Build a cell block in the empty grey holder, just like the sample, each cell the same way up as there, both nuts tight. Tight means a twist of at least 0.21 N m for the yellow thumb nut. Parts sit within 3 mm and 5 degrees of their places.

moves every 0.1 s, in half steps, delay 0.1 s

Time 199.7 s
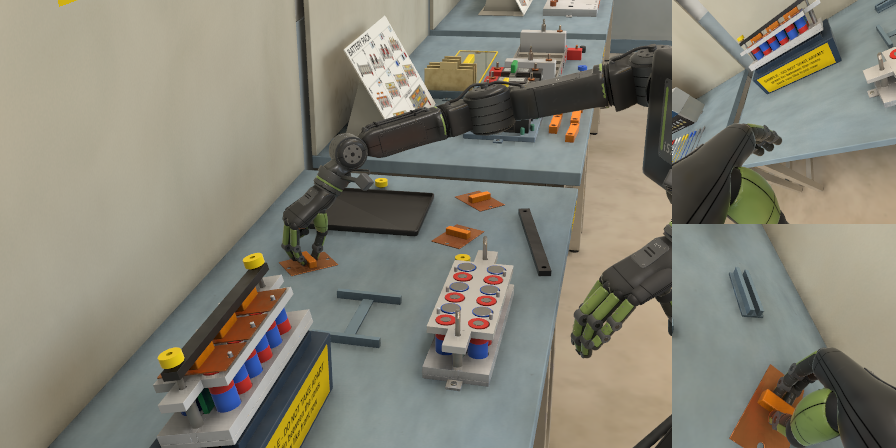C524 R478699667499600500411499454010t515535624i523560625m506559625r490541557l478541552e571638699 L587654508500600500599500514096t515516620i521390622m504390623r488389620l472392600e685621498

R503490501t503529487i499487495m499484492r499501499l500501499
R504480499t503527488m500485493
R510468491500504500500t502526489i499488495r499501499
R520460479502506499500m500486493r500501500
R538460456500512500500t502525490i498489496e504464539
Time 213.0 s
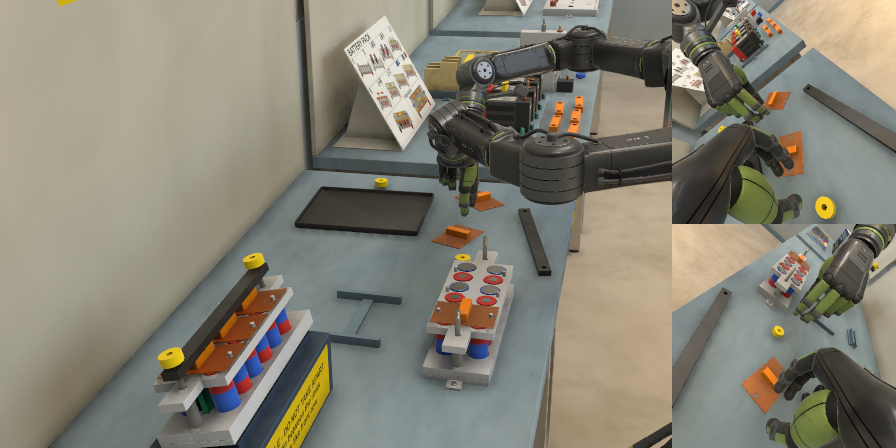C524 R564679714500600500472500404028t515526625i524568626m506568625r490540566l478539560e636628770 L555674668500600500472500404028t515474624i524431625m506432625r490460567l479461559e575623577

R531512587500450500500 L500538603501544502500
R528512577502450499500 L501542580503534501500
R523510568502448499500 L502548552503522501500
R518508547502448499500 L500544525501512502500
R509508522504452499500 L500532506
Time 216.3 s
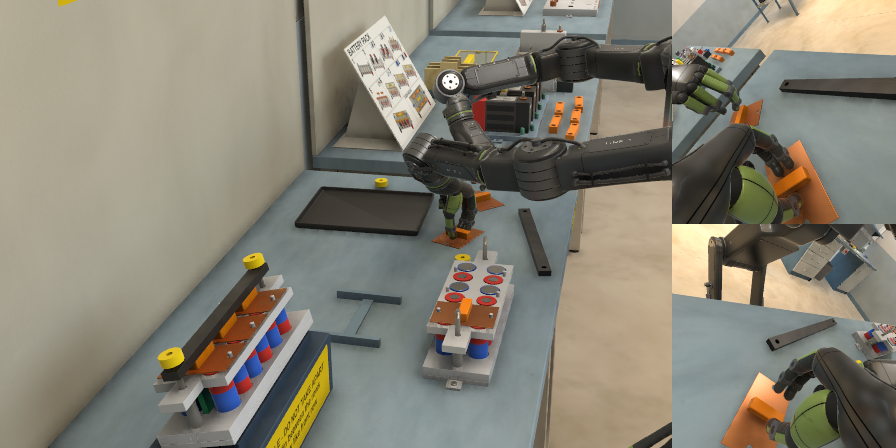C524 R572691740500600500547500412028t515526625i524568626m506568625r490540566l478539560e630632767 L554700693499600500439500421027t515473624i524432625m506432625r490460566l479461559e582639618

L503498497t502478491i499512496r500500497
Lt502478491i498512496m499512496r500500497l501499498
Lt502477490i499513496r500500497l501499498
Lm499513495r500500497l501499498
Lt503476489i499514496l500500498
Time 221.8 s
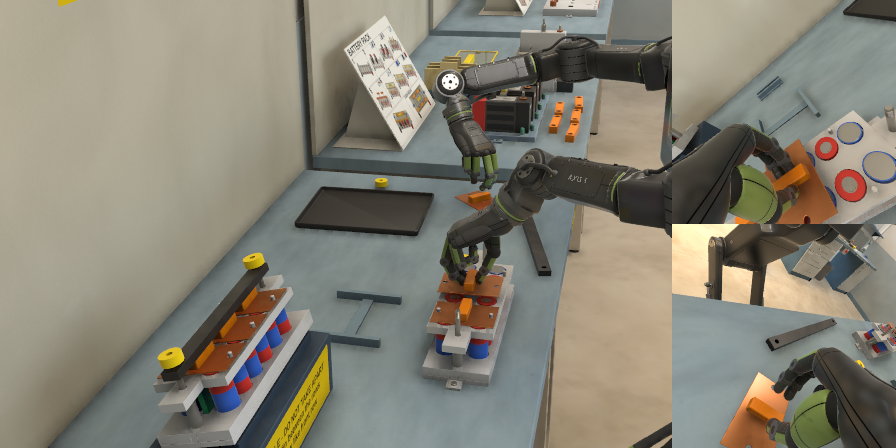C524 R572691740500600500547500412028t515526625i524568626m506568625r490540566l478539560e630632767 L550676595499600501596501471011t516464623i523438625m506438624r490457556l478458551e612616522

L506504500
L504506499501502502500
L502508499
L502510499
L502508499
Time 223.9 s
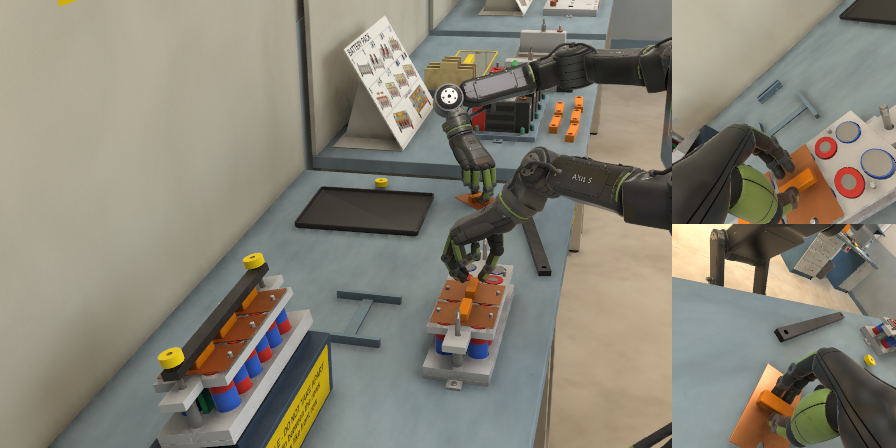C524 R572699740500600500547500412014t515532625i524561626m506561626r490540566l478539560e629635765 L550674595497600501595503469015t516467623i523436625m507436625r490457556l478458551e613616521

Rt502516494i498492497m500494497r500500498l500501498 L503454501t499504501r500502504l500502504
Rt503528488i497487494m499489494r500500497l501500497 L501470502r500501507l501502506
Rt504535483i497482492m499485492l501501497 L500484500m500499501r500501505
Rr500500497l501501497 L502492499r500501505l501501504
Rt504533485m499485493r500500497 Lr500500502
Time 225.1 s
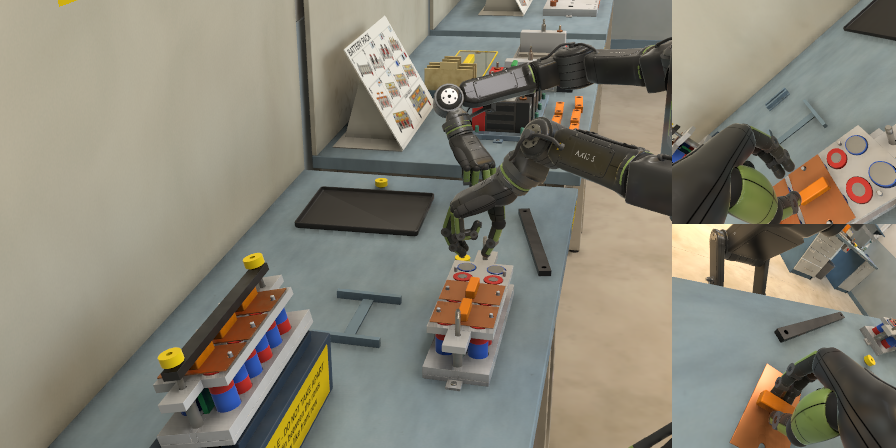C524 R572700740500600500547500412010t515535625i525559626m506560625r490541559l479540553e629635765 L550663595497600501595503468021t515471624i523435625m506435626r490460566l479461559e614613521

hold
Rt505533485i495482493r500501499l500501499
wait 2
R500492500t505531486i497483493m499486493r499501499 L502490487500498500500
R499482498500502500500t505529487i497484493m499487494 L505478471
R500468487500506500500t505528488i497484494 L509458444500494500500
R500458475500514500500i497485494 L514442422499492498500
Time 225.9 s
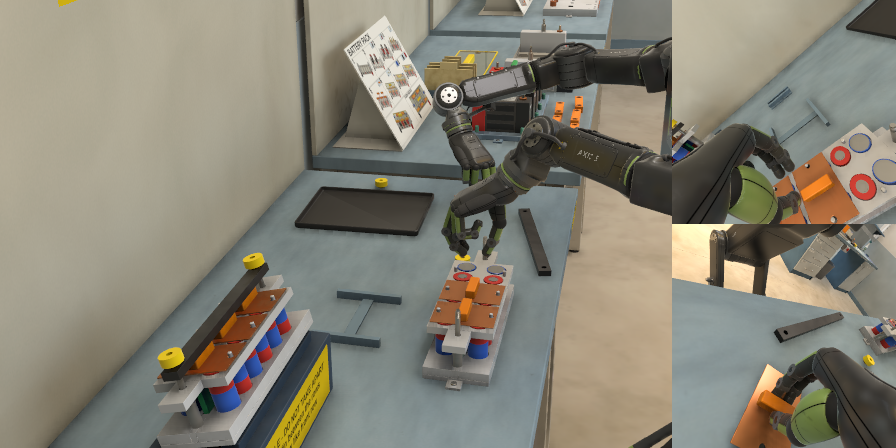C524 R572698740500600500546500411010t514535625i524559626m506560625r490543556l478542551e629635766 L550662592497600501595503469021t515471624i523435625m506435626r490460566l479461559e616613519

R498458454501524502500t505527489m500488495 L516434408499492498500
R495464439501532502500 L515432405499492498500
R492470431500536500500t504526489m500489495e511488507 L515430405499492498500
R491472429498538501500i498485494e504486505 L513430405499492498500
R491472429498538501500 L512434410499492498500
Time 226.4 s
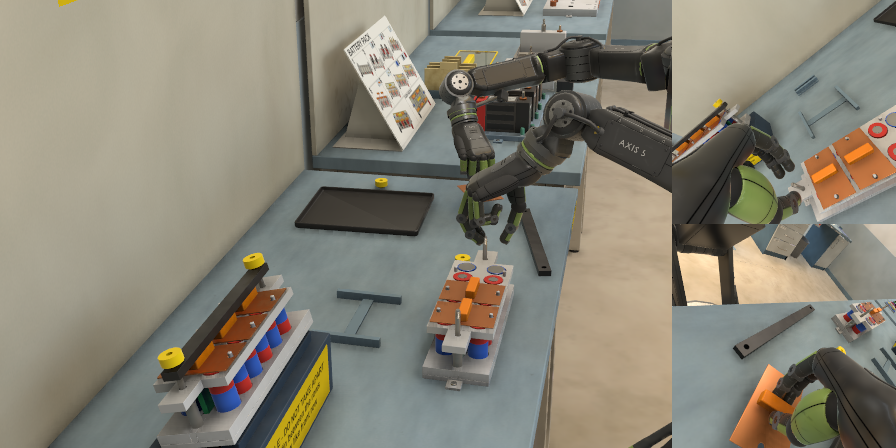C524 R571689727500600501524501403010t515535625i523560626m506560625r490543556l478542551e632632768 L554645569498600500597502477021t515471624i523435625m506435626r490460566l479461559e633616513

R493472429500538500500 L514440415499492498500
R493470429500538500500 L511454437499494498500
R493470429498538501500 L508470461497496499500
R492472431498538501500 L505484484497498499500
R492472431500538500500
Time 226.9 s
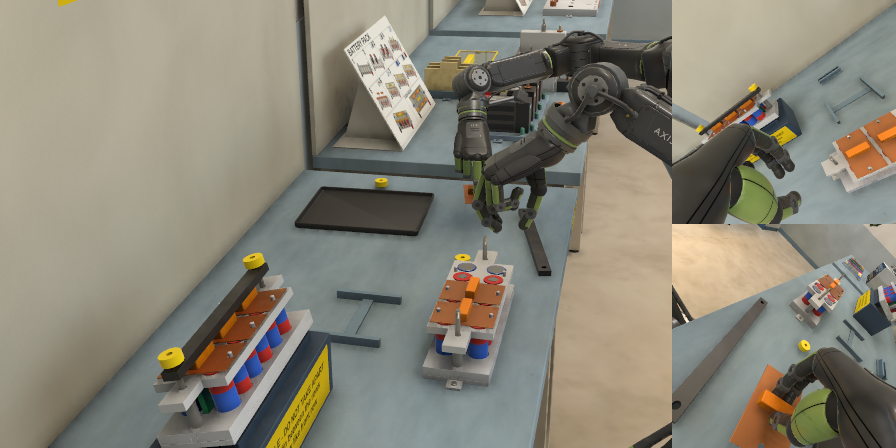C524 R568682708500600500489500401010t515534625i523559626m506560625r490543556l478542551e633630768 L557632550500600500598500482021t515471624i523435625m506435626r490460566l479461559e639618511

R492472431500538500500e480482492
R493470429498538501500e478478490
R493470429498540501500
R494472430500540500500t503525490
R492470431500538500500
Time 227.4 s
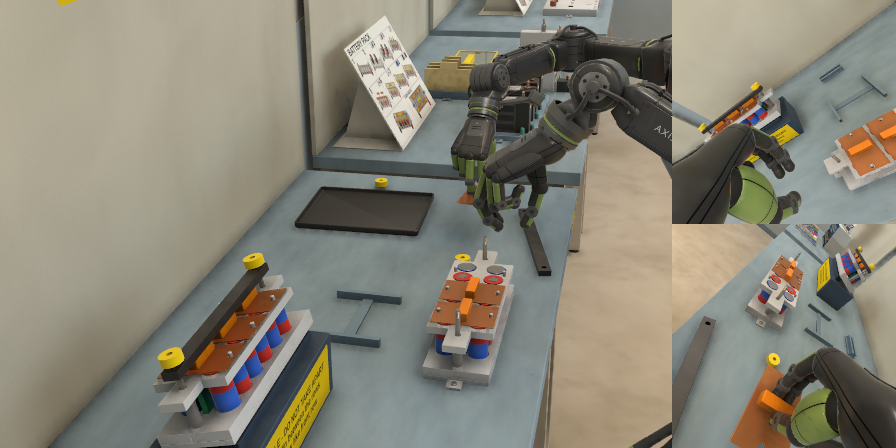C524 R565675688500600500455500411010t515534625i523559626m506560625r490543556l478542551e626626765 L557631549500600500599500483021t515471624i523435625m506435626r490460566l479461559e639617511

R492470431500538500500
R494472430500540500500
R494472430500540500500
R494470430498538501500 L503496501
R492470431499538503500e444476438
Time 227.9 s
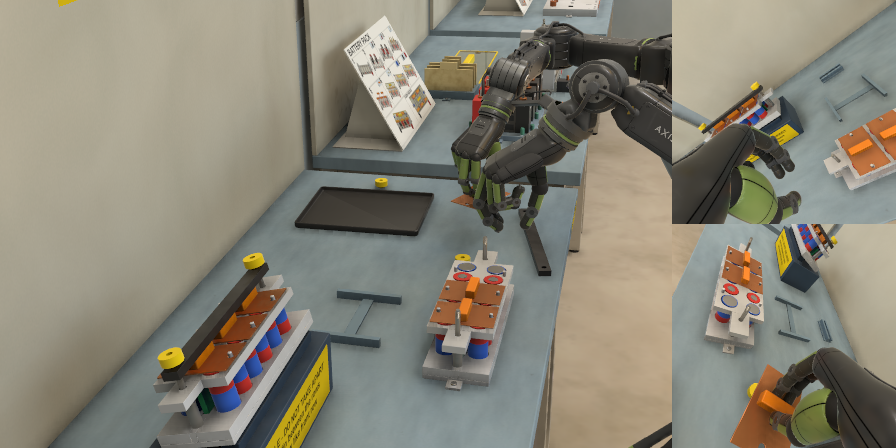C524 R563668669500600500426501432010t514534625i523559626m506560625r490543556l478542551e613621755 L557631549500600500599500483021t515471624i523435625m506435626r490460566l479461559e639617511

R494472430500540500500
R494476430500540500500
R492484431500538500500
R492492431500538500500
R494498430501538502500
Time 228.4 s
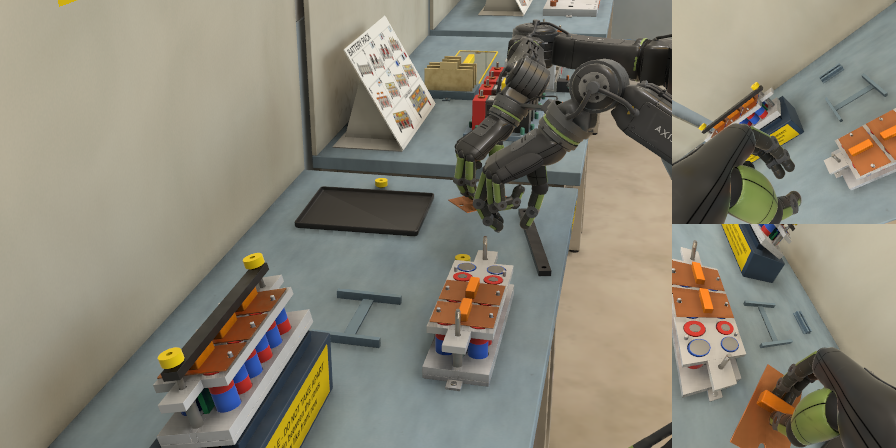C524 R560662650500600500407500462010t514534625i523559626m506560625r490543556l478542551e598616736 L557631549500600500599500483021t515471624i523435625m506435626r490460566l479461559e639617511

R494502430501538502500e466490402
R494504430501538502500e472492397
R495504432501538502500e479496393
R495504432500538500500e487500397
R493504433498538501500
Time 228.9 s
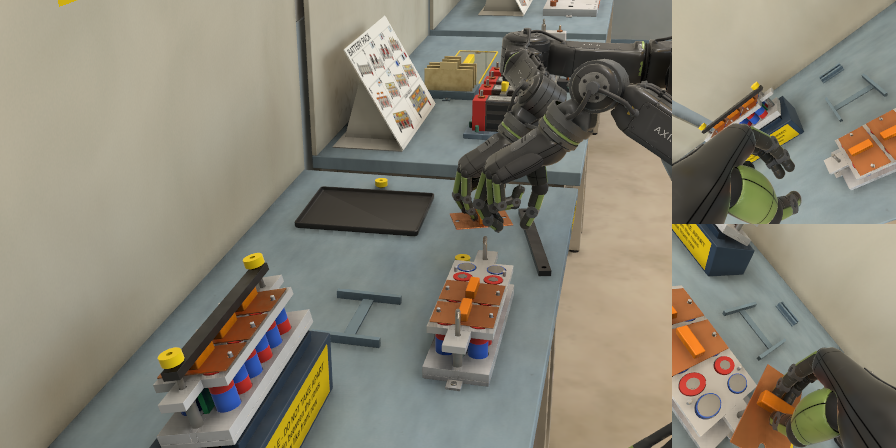C524 R558663630500600500400500497010t514534625i523559626m506560625r490543556l478542551e590614709 L557631549500600500599500483021t515471624i523435625m506435626r490460566l479461559e638617511

R494508437499536503500
R496514444501530502500
R498528463500520500500
R498540482500512500500
R501540496
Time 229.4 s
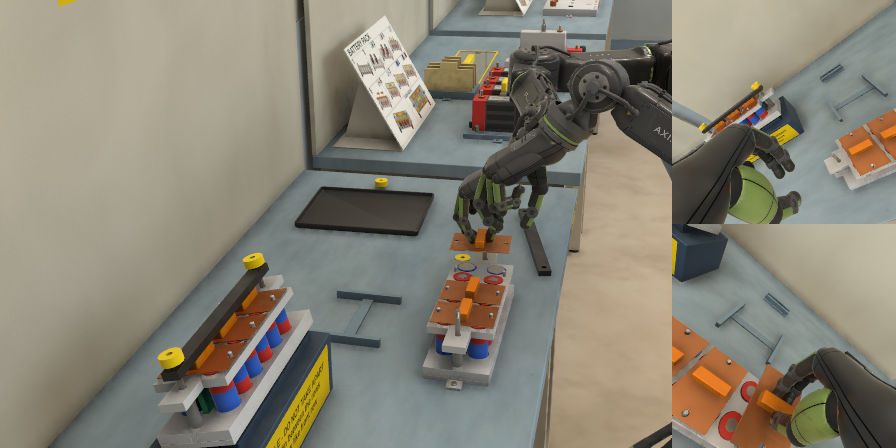C524 R556668614500600500404500526010t514534625i523559626m506560625r490543556l478542551e590617685 L557631549500600500599500483021t515471624i523435625m506435626r490460566l479461559e638617511

R503534501
R503520501
R503506501 L503498501
hold
hold
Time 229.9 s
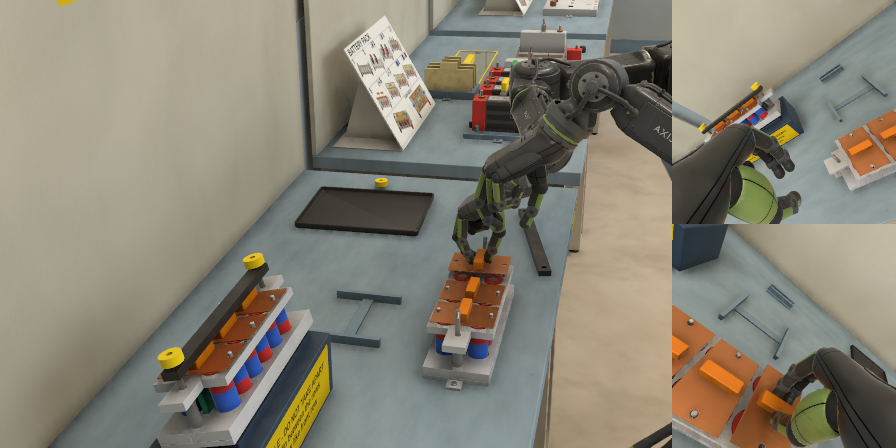C524 R555676614500600500404500529010t514534625i523559626m506560625r490543556l478542551e590622683 L557631549500600500599500483021t515471624i523435625m506435626r490460566l479461559e638617511

hold
hold
hold
L503496503
R503496503 L504496505
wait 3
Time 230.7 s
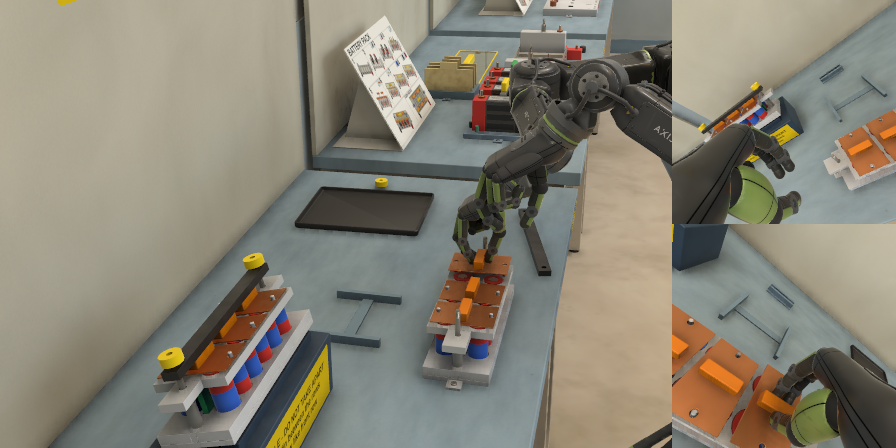C524 R556676614500600500404500528010t514534625i523559626m506560625r490543556l478542551e590622684 L557631549500600500599500483021t515471624i523435625m506435626r490460566l479461559e638617511

R503498501
R503500501499502503500
R503502501e501496496
R503504501501502502500
R503504501
R503504501e502518493
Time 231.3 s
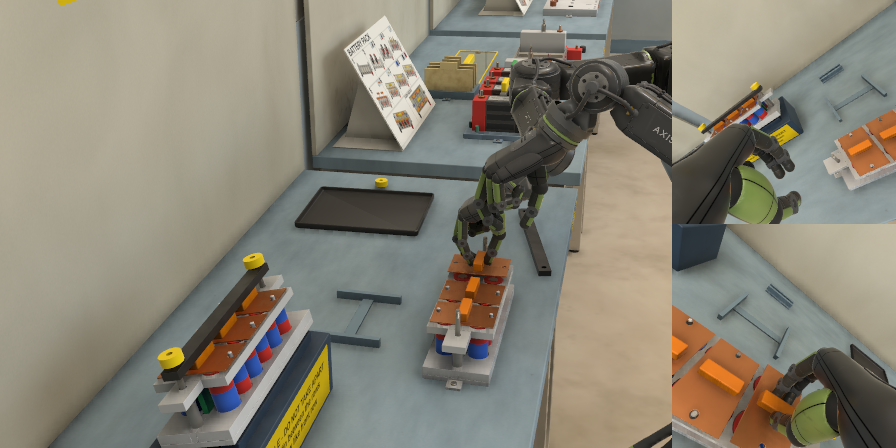C524 R555677614499600500405499530010t514534625i523559626m506560625r490543556l478542551e590622683 L557631549500600500599500483021t515471624i523435625m506435626r490460566l479461559e638618511

R503508501e502524499
R503510503e502520499
R503508503e502514499
R503502501e502508493
R503502501
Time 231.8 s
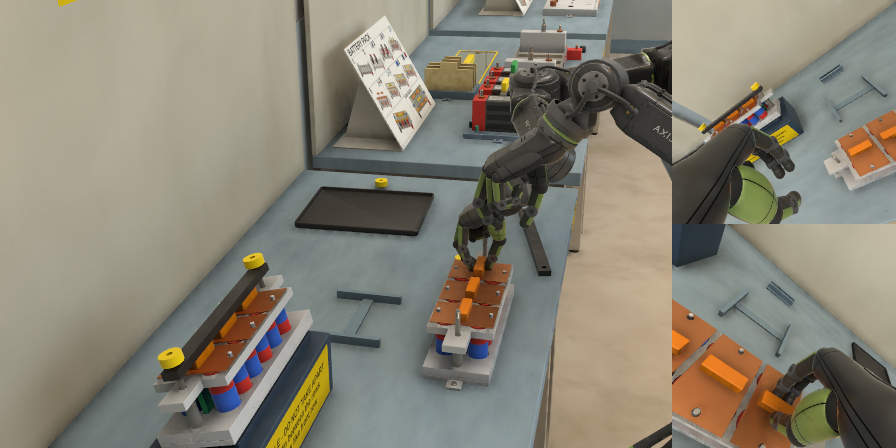C524 R556679614499600500405499530010t514534625i523559626m506560625r490543556l478542551e590626683 L557631549500600500599500483021t515471624i523435625m506435626r490460566l479461559e638617511

hold
hold
Rt501513496i499493498m500494498
Rt500499500i500499500m500499500
Rt500498500i500502500m500502500
Rt500496500i500504500m500504500
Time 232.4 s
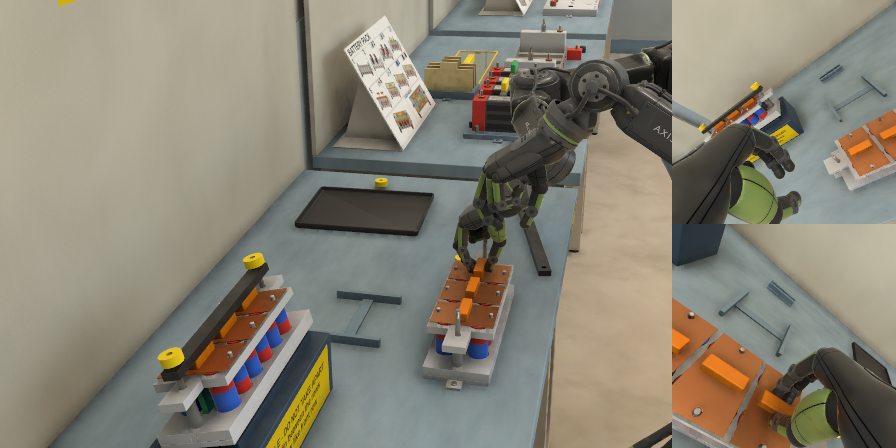C524 R556680614499600500405499530013t514532625i523560626m506560626r490543556l478542551e590627683 L557631549500600500599500483021t515471624i523435625m506435626r490460566l479461559e638617511

Rt500494499i500506499m500507499r500499502l500499501
Rt501495500r501497503l501498505
Rt501497500m500502500r500498506l500499503
Rt501500500i500501500r500499504l501498505
Ri500499500l501499504
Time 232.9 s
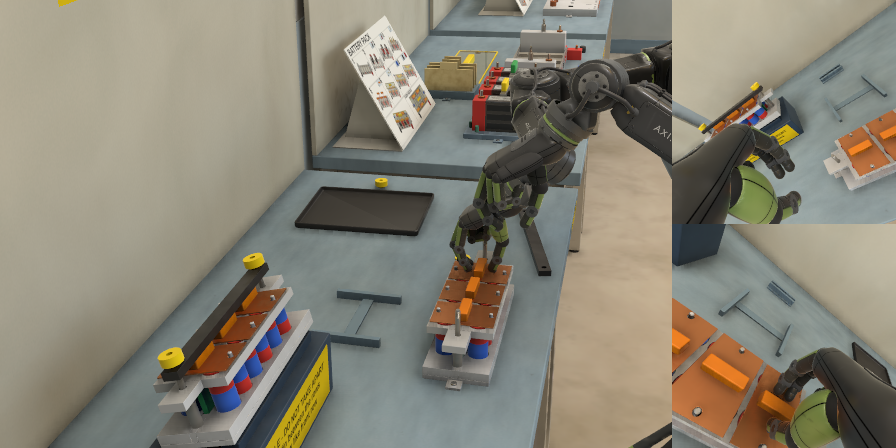C524 R556680614499600500405499530025t515527625i524566625m506567625r490540560l478541555e590627683 L557631549500600500599500483021t515471624i523435625m506435626r490460566l479461559e638617511

Rt500502500i500499500r500500502
Rt500501500r500500502l500500502
Rr500500502l500500502
R503492501r500500502
R503482501r500500502
R501464504t500492500i500508500m501507500r500500502 L506502511t500508500i500492500m500492499
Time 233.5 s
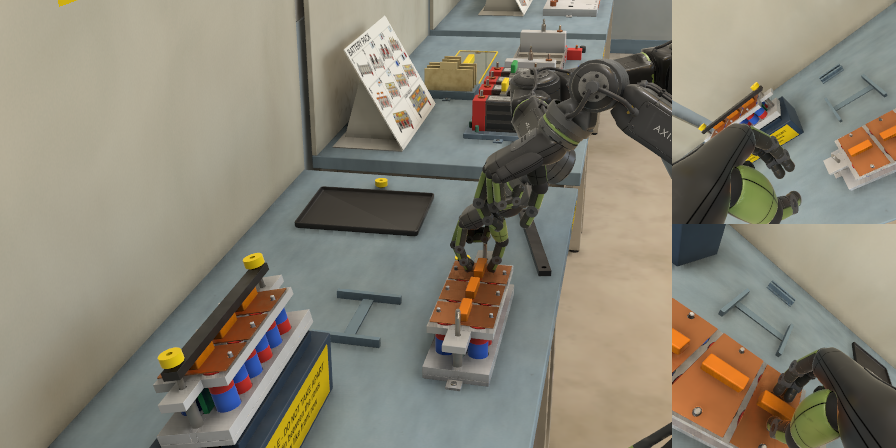C524 R556680614499600500405499530023t515528625i523565625m506566625r490540564l478539559e590627683 L557631549500600500599500483021t515471624i523435625m506435626r490460566l479461559e638617511

R501442504 L509508528500498500500
R499434517 L516518556m500494500
R494444540500498500500e494462534 L524530587500498500500
R485466570498494501500e492456566 L529540608
R478490600500492500500e495468594 L533542620500496500500
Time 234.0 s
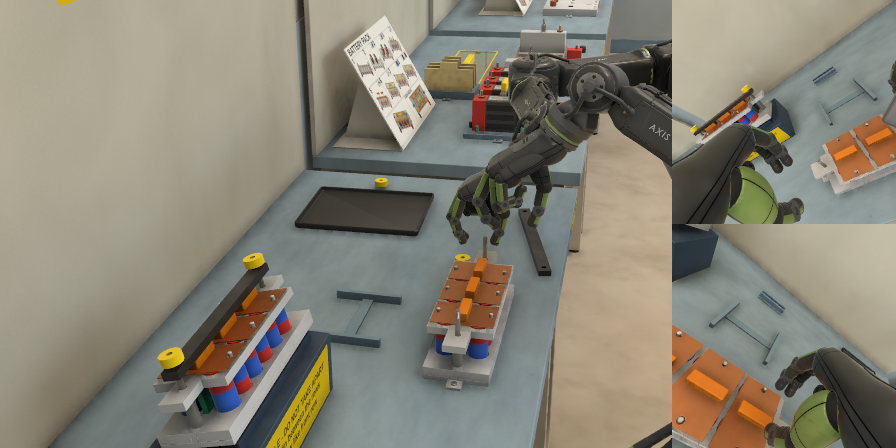C524 R555667617498600500404499529037t515521625i524573625m507573625r490540566l478539560e589620687 L560635560500600500599500484037t515479624i523427625m506427625r490460566l479461559e637617512

R474506618500492500500 L534542622e451470516
R473512623499492498500 L533546620500496500500
R475512622499490498500 L533542618501496502500
R475514622500490500500 L534546617
R472514621500492500500 L534544617502498499500
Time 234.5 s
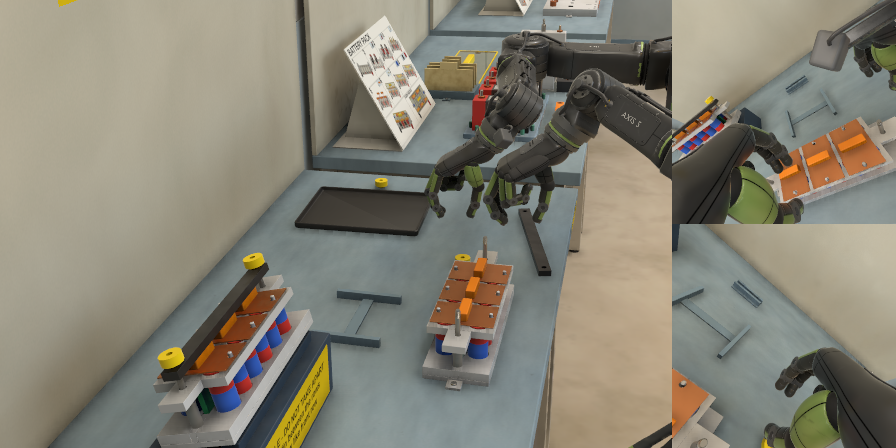C524 R548667644499600499403499523038t515520624i524573625m507573625r490540566l478539560e591617718 L567647589500600499599500487037t515479624i523427625m506427625r490460566l479461559e620608518

R473514623500492500500 L535544619502496499500e383462598
R473514623500490500500 L533544620e385468622
R474514625500490500500 L533544620501496502500e390484639
R473514623500492500500 L535544619e404498650
R473512623500492500500 L535544619502496499500e422512660
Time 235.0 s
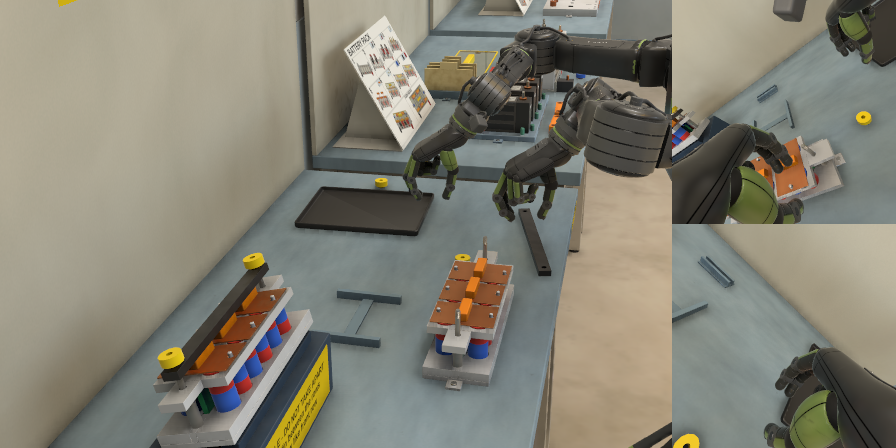C524 R540672680499600499401499513038t515520624i524573625m507573625r490540566l478539560e604620745 L576660624500600500599500490037t515479624i523427625m506427625r490460566l479461559e589600547

R474512620500490500500 L534544617502496499500e443520660
R474512620500490500500 L534544617e463526655
R474512620500492500500 L534544617500498500500e478536650
R472512621501492502500 L534544615500496500500e495538645
R472514619501490502500 L533546613e508548632
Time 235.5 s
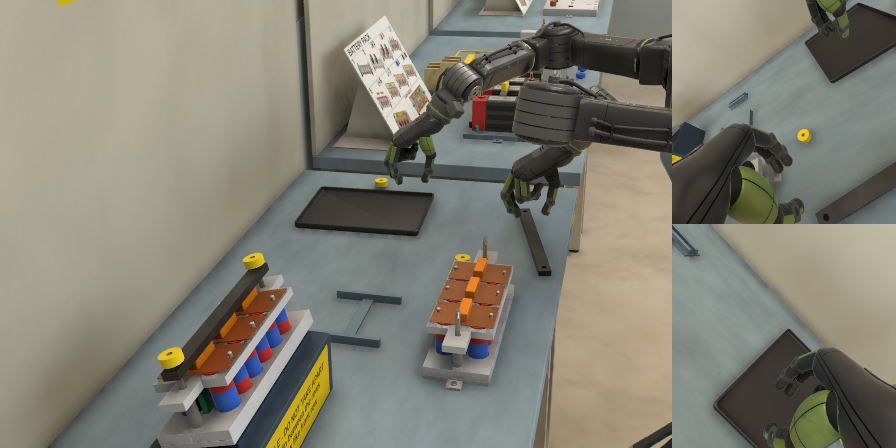C524 R533676710500600499400500505038t515520624i524573625m507573625r490540566l478539560e618622760 L584672653500600500600500492037t515479624i523427625m506427625r490460566l479461559e575606590

R474514618500490500500 L531546608503498501500e513588609
R472508619501492502500 L528546590503498501500e519612584
R471510617503492501500 L520552561e522608554
R474516614502490499500 L510550530e516582524
R473512610501490502500 L503536509503500501500e510552505
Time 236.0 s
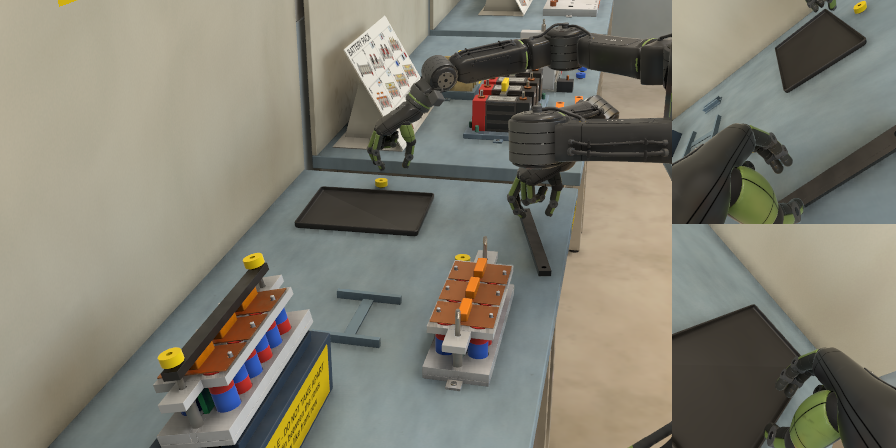C524 R525680743499600499400499497038t515520624i524573625m507573625r490540566l478539560e623624763 L591685681500600499600500495037t515479624i523427625m506427625r490460566l479461559e579628616

R481524588503492501500 L501522497e506532498
R488534561503496501500 L501508496e501512497
R495538531
R499530511501498502500
R502518499
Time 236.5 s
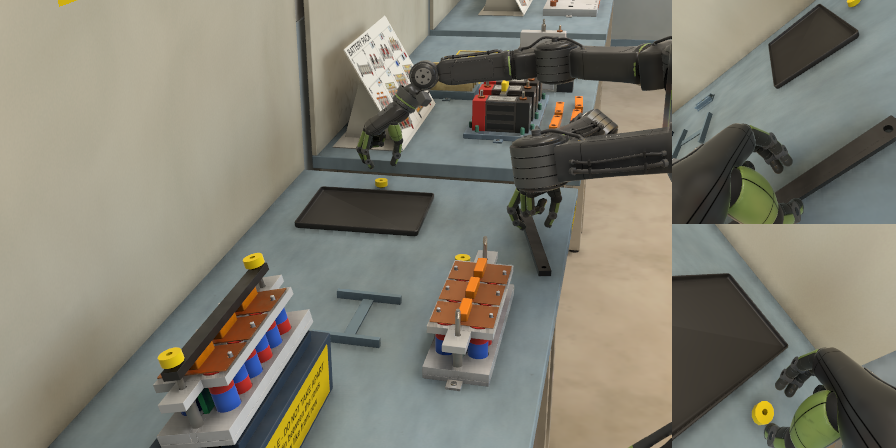C524 R519689768500600499400500491038t515520624i524573625m507573625r490540566l478539560e617631757 L592692684499600500600501495037t515479624i523427625m506427625r490460566l479461559e581636617

hold
hold
hold
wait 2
L501498496
R502496493 L500498494
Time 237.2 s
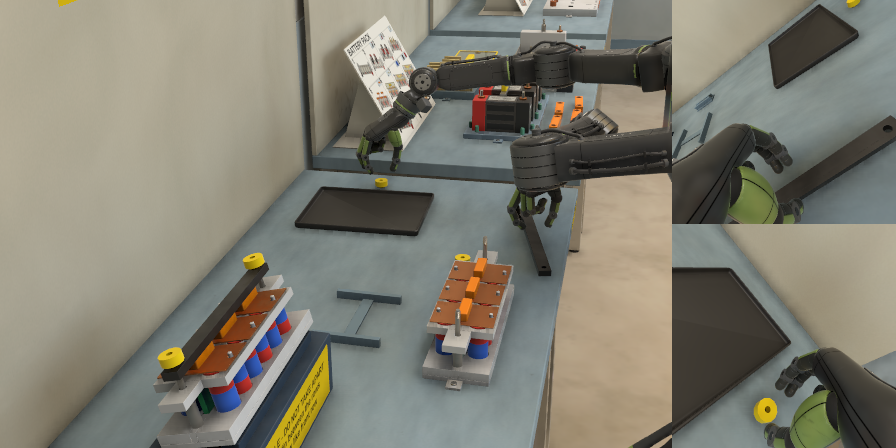C524 R519691768499600499401499490038t515520624i524573625m507573625r490540566l478539560e616632757 L592692684499600500600501495037t515479624i523427625m506427625r490460566l479461559e581636617

hold
hold
hold
L501510497
L501522497e505528496
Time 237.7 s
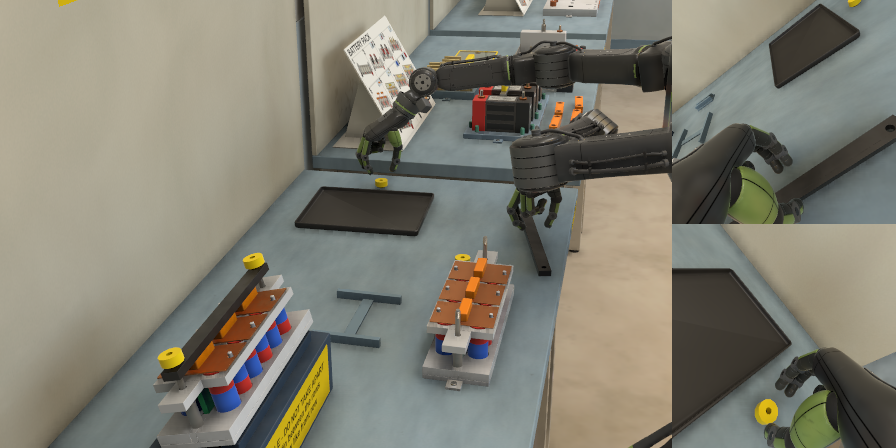C524 R518691767499600499401499490038t515520624i524573625m507573625r490540566l478539560e616632757 L592693683499600500600501495037t515479624i523427625m506427625r490460566l479461559e580636616

R503496497 L501532496500498500500e510548492
L501534496e512552492
L501526497e511540494
L501516497e507524496
Le504510499
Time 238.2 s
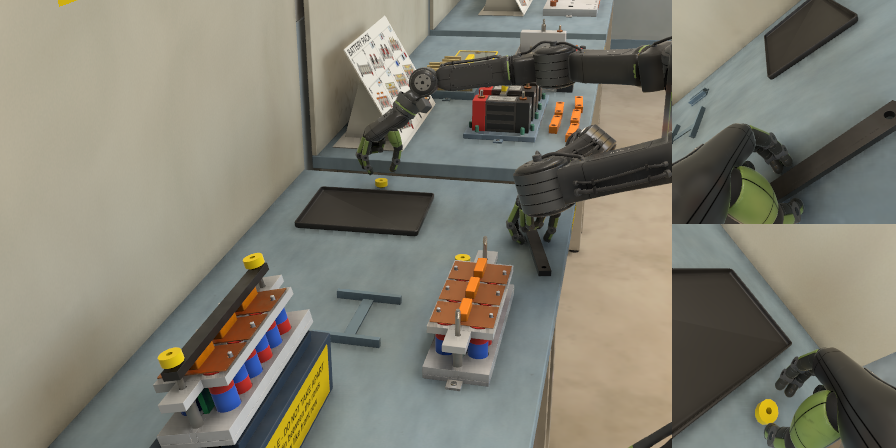C524 R518691767499600499401499490038t515520624i524573625m507573625r490540566l478539560e616632757 L592700683500600500600500496037t515479624i523427625m506428625r490460566l479461559e583646615

Lm500499500
Lt500496500i500504500m500505500
hold
hold
Lt500496500i500504500m500505500
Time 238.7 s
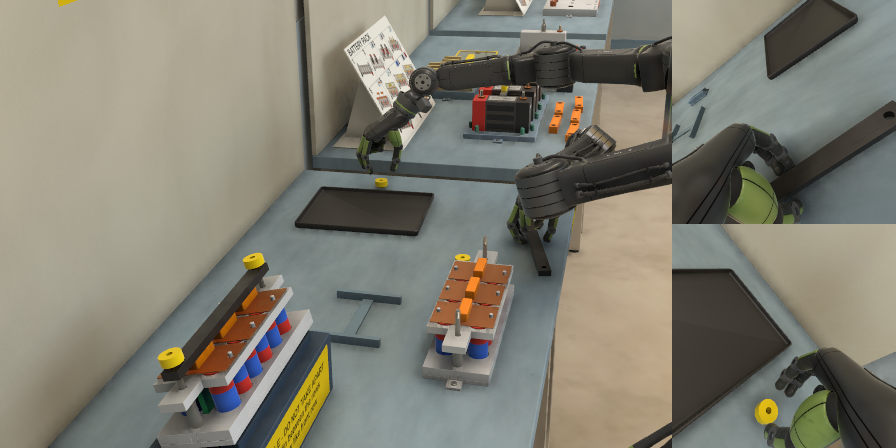C524 R519691767499600499401499490038t515520624i524573625m507573625r490540566l478539560e616632757 L592700683500600500600500496033t515479624i523430625m506432625r490460566l479461559e583647614

Lt500496500m500505500
Lt501500500i500504500
Li500504500m500505500
Lm500505500
Li500504500m500505500
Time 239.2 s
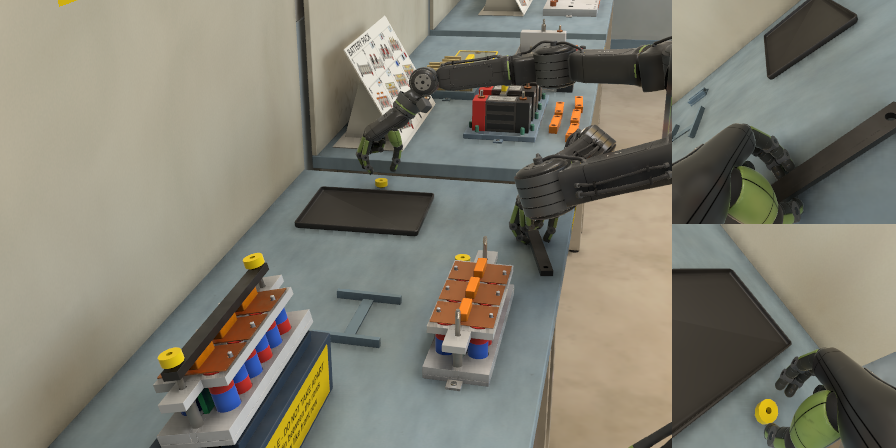C524 R519691767499600499401499490038t515520624i524573625m507573625r490540566l478539560e616632757 L592700683500600500600500496028t515479624i523435625m506437625r490460566l479461559e583647614

Lt500499500i500504500m500505500
Li500504500m500505500
Li500504500m500505500
Li500504500m500499500
Li500504500m500499500
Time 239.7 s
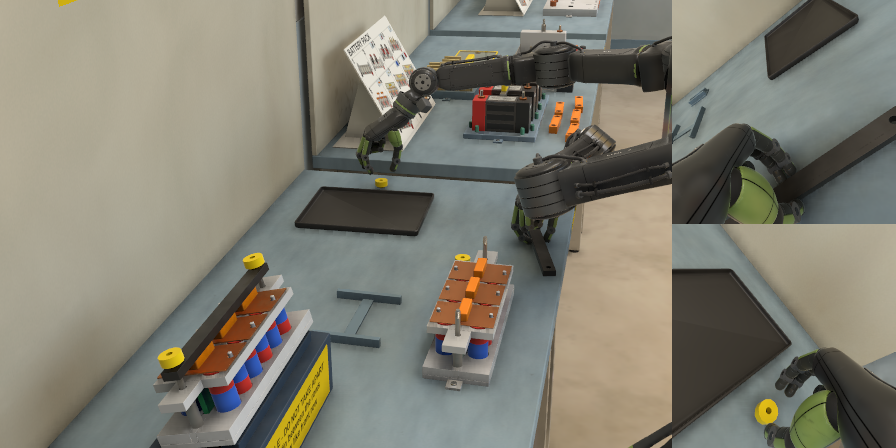C524 R518691767499600499401499490038t515520624i524573625m507573625r490540566l478539560e616632757 L591700683499600500600501496023t515480624i523441625m506443625r490460566l479461559e583647614

Li500504500
Li500505500
Li500504500
Lt501485498i499505498m500506498r500500499l500499499
Lt502472493i498510495m499511495r500500497l501499498
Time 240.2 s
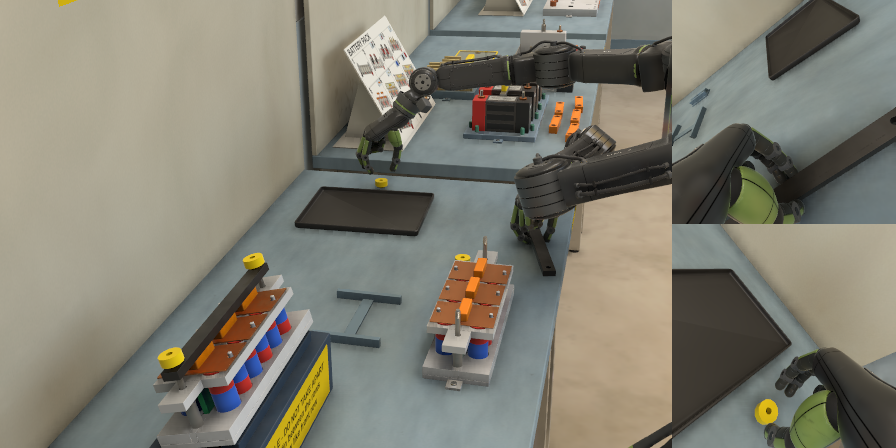C524 R518691767499600499401499490038t515520624i524573625m507573625r490540566l478539560e616632757 L591700683499600500600501496022t515480624i524444626m506442625r490460566l479461559e583647614

L506506498t503464488i497515493m499515492l501500497
Li497516493r500500497l501500497
Lt504466488i496517493m498516492r500500497
Ll500500498
Lr500500497l500500498
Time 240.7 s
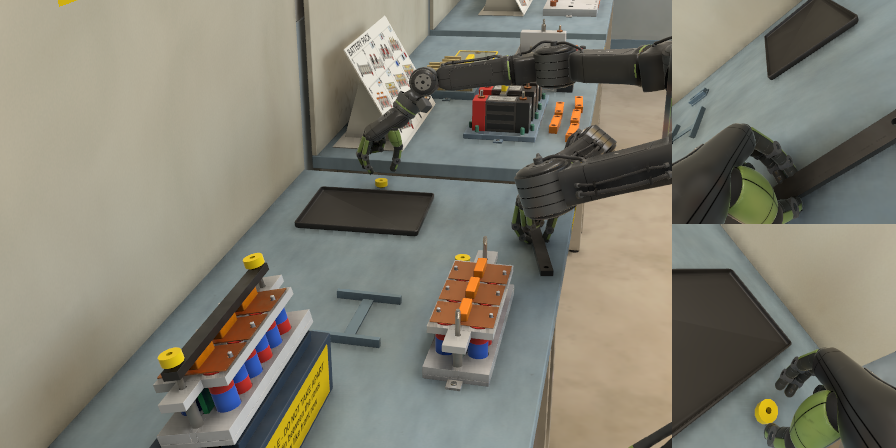C524 R519691767499600499401499490038t515520624i524573625m507573625r490540566l478539560e616632757 L592700683499600500600501496018t514476624i523444625m504443625r490460562l479461556e583647614

hold
L503500495t505468489i499516493m505514493r500499497l500499498
L503492495t504469490i499515494m505513493l500499498e504510499
L501476491t503470491m504512494r500499498e501506496
L498456488t502471491r500499498l500499498
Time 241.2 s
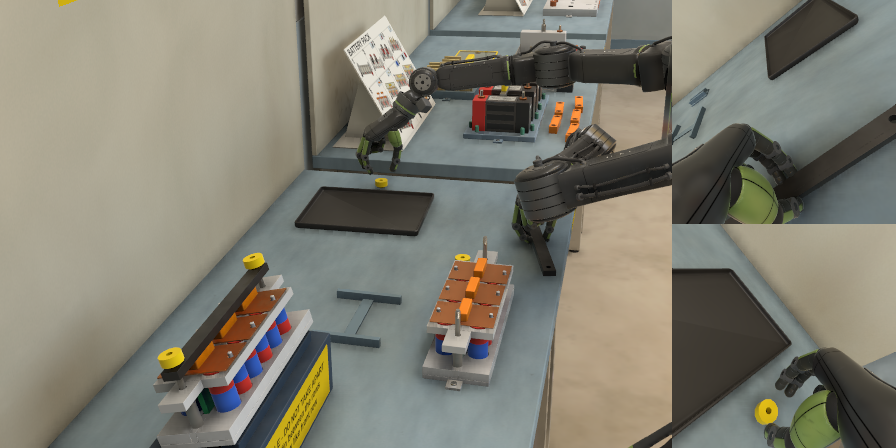C524 R518691767499600499401499490038t515520624i524573625m507573625r490540566l478539560e616632757 L592700683500600500600500496018t515477625i524444625m506444625r490459558l478460553e583648614

L489444472500502500500t501472491i497514494m499512494
L479438450500504500500r500499499l500499499e474462452
L469438432500506500500r500498499e465432433
L464438421500506500500t502473492i497513495e462398418
L462438418500506500500e475402411
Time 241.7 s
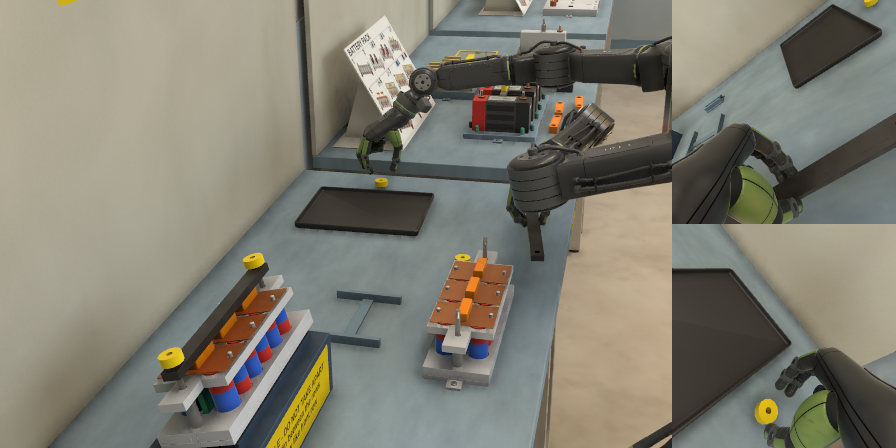C524 R518691767499600499401499490038t515520624i524573625m507573625r490540566l478539560e616632757 L587686673499600500600501493018t514477624i524444625m508443625r490458556l478459551e578639604

L464438415500506500500e486408401
L464438415500506500500e499418395
L464438415498506501500e512438391
L460438416500508500500e524454387
L461452414499508498500
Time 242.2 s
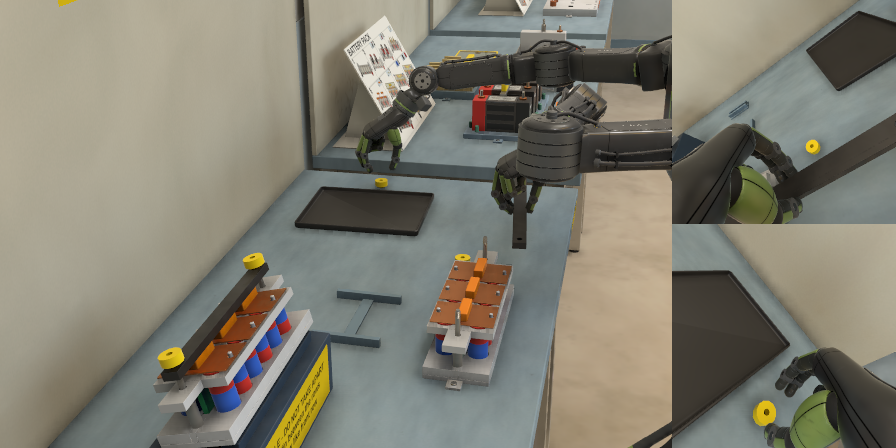C524 R518691767499600499401499490038t515520624i524573625m507573625r490540566l478539560e616632757 L576669649499600500599501487018t514477624i523444626m508443625r490457556l478459551e575615577

L459458413500506500500t504473492m497512494
L459480406500506500500
L455492403500508500500
L457500401500508500500
L457504401500508500500
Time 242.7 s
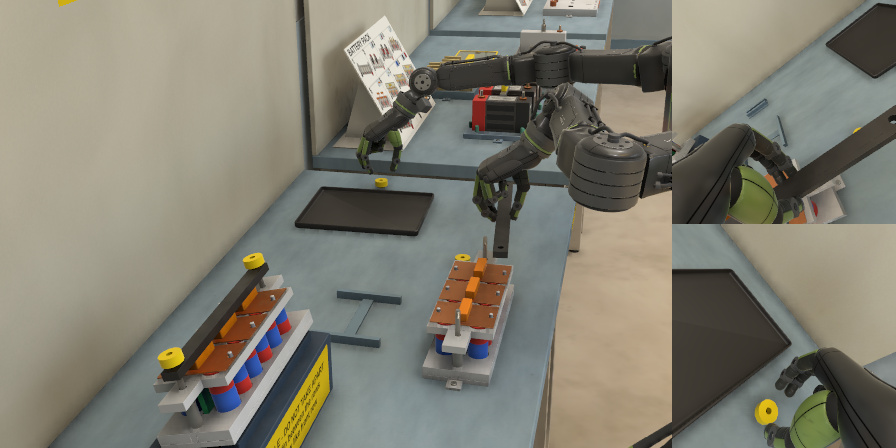C524 R518691767499600499401499490038t515520624i524573625m507573625r490540566l478539560e616632757 L564662625500600500598500480018t515477624i523444626m505444625r490457556l478459551e588614545

L455504401500508500500
L456506405498506501500
L460508410499506503500
L468512428501506502500
L481514454500504500500
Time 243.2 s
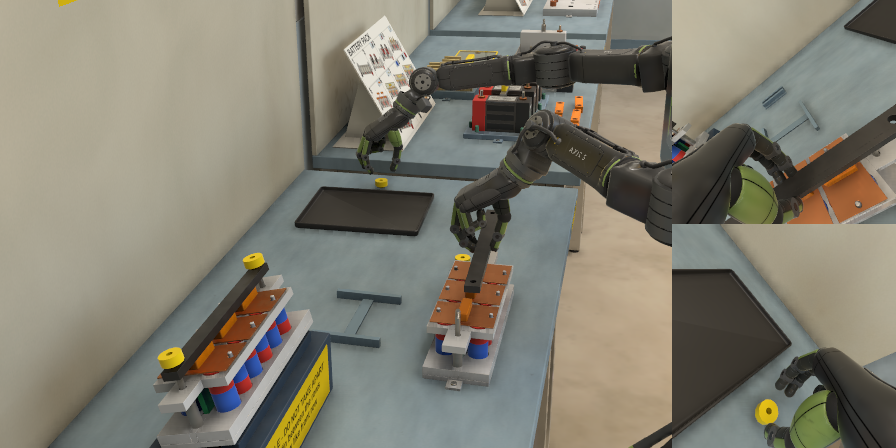C524 R519691767499600499401499490038t515520624i524573625m507573625r490540566l478539560e616632757 L552664599499600500596501474018t515477624i523444626m505444625r490457556l478459551e608618524

L491512478
L497506492
hold
hold
hold
hold
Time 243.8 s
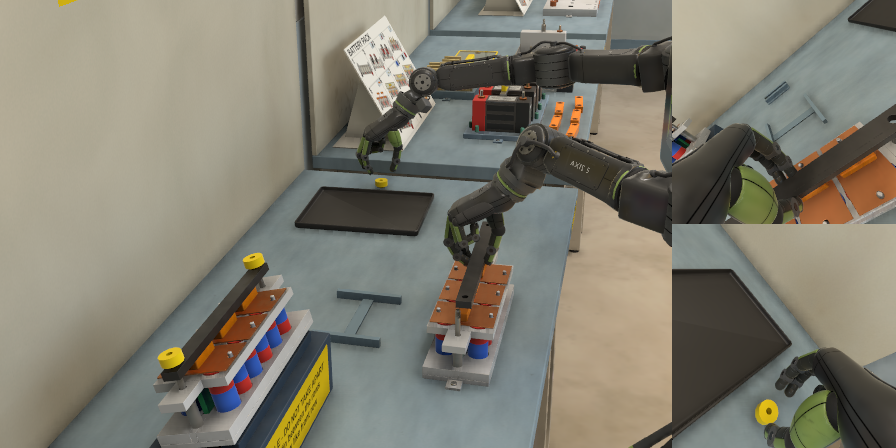C524 R518691767499600499401499490038t515520624i524573625m507573625r490540566l478539560e616632757 L550667595499600500596501472018t515477624i523444626m505444625r490457556l478459551e612619521

hold
L503498501t502473492
hold
L504498501
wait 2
L500500500501500502500
